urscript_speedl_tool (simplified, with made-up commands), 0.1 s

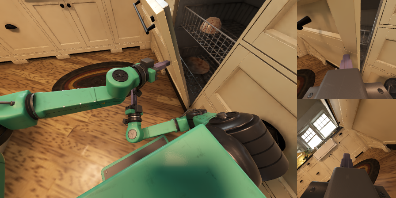R -80 421 340, -9 -17 98, 66 73 18, 0. L 75 257 352, 69 22 69, 72 -13 -68, 0. Camera 876, 0 83 56, 100 0 0

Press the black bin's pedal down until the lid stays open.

right: speedl(in_tool([0.186, 0.023, 0.249, -0.22, 0.85, -0.12]), a=5)
right: rq_move(255)
left: speedl(in_tool([0.127, 0.114, 0.150, -0.26, 0.04, 0.32]), a=5)
left: rq_move(254)
